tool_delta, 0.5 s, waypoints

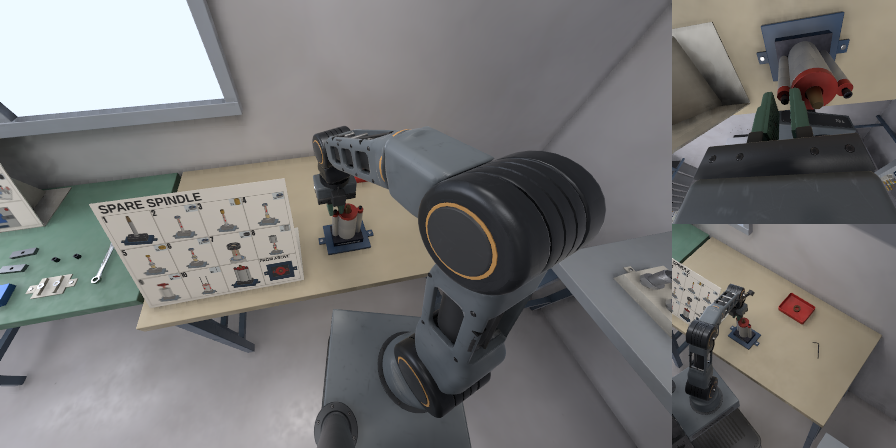R -3 467 394, 1 100 0, 97 -1 24, 17. Base. Head 5 54. Camera 633, 0 81 59, 100 0 0

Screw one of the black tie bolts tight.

R500501507500500500483 B500500500
